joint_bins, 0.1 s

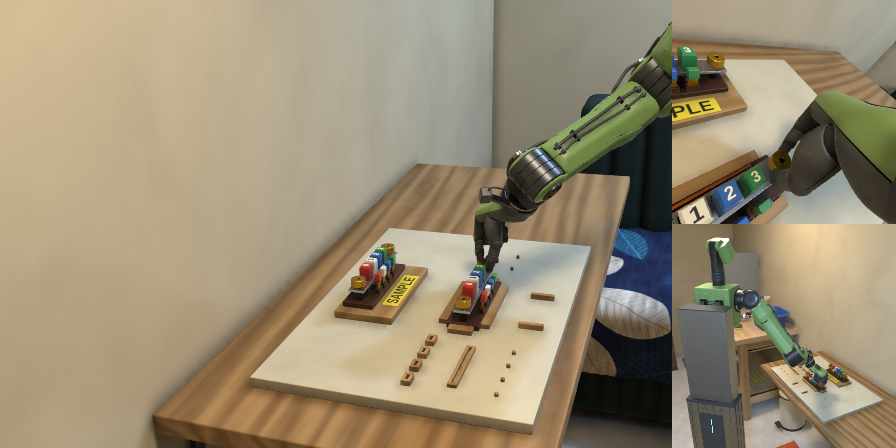R joints -23 41 96 -82 121, 269 -514 890, 12 -8 -99, -26 -97 4, 9, tips 14 29 124, 16 62 125, 7 44 63, -10 42 56. Torso joints 886. Base. Camera 1132 647 1491, -42 -84 -34, -89 46 -5

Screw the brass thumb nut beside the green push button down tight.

119 134 132 144 108 20 127 124 129 128 131 129 128 128 128 129 127 128 128 128 128 128
